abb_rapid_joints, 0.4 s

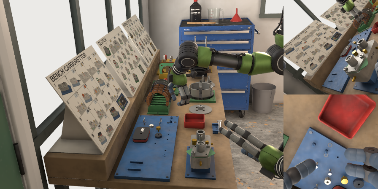R joints 4 -1 102 -35 -80 -120, 490 -312 90, 1 -2 -100, -44 90 -2, 37, tips 0 -28 130, 12 26 131, -12 26 131. L joints 31 -19 101 59 -108 -63, 380 136 163, 56 -83 6, -51 -40 -76, 126, tips 0 75 145, 12 -74 147, -12 -74 147. Torso joints 776. Base. Camera 622 869 608, 1 -93 -37, -100 1 -6
T_ROB_R: MoveAbsJ [3.6,-0.6,102.3,-35.5,-80.4,-120.3], vmax, fine, tool0;
T_ROB_R: g_MoveTo 36.6;
T_ROB_R: Set_thumb [0.0,-27.9,129.7];
T_ROB_R: Set_index [11.5,25.8,131.0];
T_ROB_R: Set_middle [-11.5,25.8,131.0];
T_ROB_L: MoveAbsJ [31.3,-19.2,101.1,58.7,-108.1,-63.4], vmax, fine, tool0;
T_ROB_L: g_MoveTo 126.1;
T_ROB_L: Set_thumb [0.0,75.2,145.4];
T_ROB_L: Set_index [11.5,-74.1,146.5];
T_ROB_L: Set_middle [-11.5,-74.1,146.5];
Set_torso [776.4];
Set_base [0.0,0.0,0.0];

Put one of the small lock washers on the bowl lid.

T_ROB_R: MoveAbsJ [2.7,0.5,99.1,-38.3,-82.9,-113.1], vmax, fine, tool0;
T_ROB_R: g_MoveTo 20.2;
T_ROB_R: Set_thumb [0.0,-18.2,129.4];
T_ROB_R: Set_index [11.5,15.5,130.7];
T_ROB_R: Set_middle [-11.5,15.9,130.7];
Set_base [0.2,0.0,0.0];
